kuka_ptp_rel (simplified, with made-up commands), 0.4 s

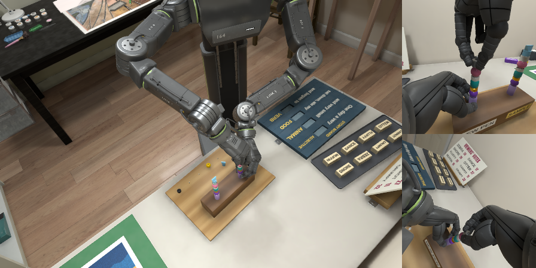R joints 99 40 -114 83 107 -38 -14, 610 -151 167, -1 -1 -100, 66 75 -2, 7, tips 14 31 104, 19 49 104, 6 51 105, -8 34 51, -17 33 47. L joints 61 0 -88 71 7 -61 133, 607 -146 81, 36 -57 -74, -88 -48 -5, 11, tips 13 -28 104, 20 -52 105, 5 -51 104, -8 -34 52, -17 -33 47. Torso joints 720. Base. Camera 1081 -287 906, -64 5 -77, 23 97 -13

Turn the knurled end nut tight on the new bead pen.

R: PTP_REL {A1 0.96, A2 -3.63, A3 0.29, A4 8.49, A5 -37.11, A6 -18.01, A7 69.09}
R: GRIP(0.0)
R: SET_ring({ring_x 0.1, ring_y -0.1, ring_z -1.3})
R: SET_little({little_x -0.5, little_y 0.1, little_z -2.1})
L: PTP_REL {A1 0.03, A2 -0.05, A3 0.02, A4 -0.05, A5 0.05, A6 -0.02, A7 -0.05}
L: GRIP(0.0)
L: SET_ring({ring_x 0.1, ring_y 0.1, ring_z -1.5})
L: SET_little({little_x -0.5, little_y -0.1, little_z -2.2})
